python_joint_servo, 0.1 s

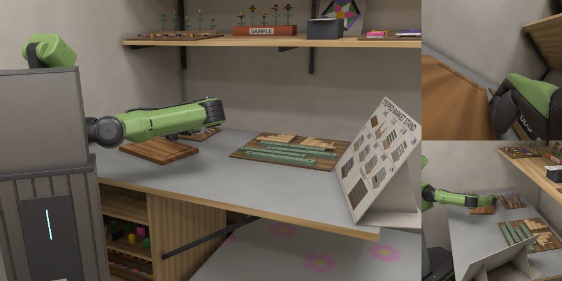R joints -20 97 99 15 88, 545 -400 18, 48 22 -85, 77 36 53, 0, tips 21 44 80, 17 51 125, 6 44 74, -10 40 66. Torso joints 441. Base. Camera -1223 -232 559, 93 -19 -30, -21 -98 -3
arm.servo_j([-0.357, 1.687, 1.721, 0.257, 1.531])
arm.gripper.move(0.000)
arm.move_thumb(0.021, 0.044, 0.080)
arm.move_index(0.017, 0.051, 0.125)
arm.move_middle(0.006, 0.044, 0.074)
arm.move_ring(-0.010, 0.040, 0.066)
torso.move(0.441)
base.move(0.000, 0.000, 0.000)

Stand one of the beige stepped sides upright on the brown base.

arm.servo_j([-0.366, 1.694, 1.677, 0.419, 1.496])
arm.move_thumb(0.021, 0.045, 0.081)
arm.move_index(0.016, 0.053, 0.126)
